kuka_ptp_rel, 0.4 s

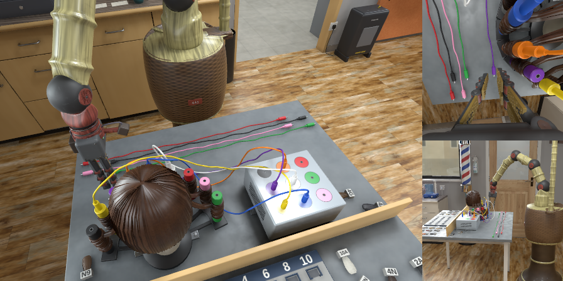R joints 30 29 27 85 2 34 55, 580 -315 92, 8 -2 -100, 100 4 8, 22. Torso joints 231. Base. Camera 1037 -115 674, -66 14 -74, 23 97 -2

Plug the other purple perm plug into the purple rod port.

PTP_REL {A1 -0.06, A2 2.59, A3 2.39, A4 -0.53, A5 3.34, A6 -6.39, A7 -3.90}
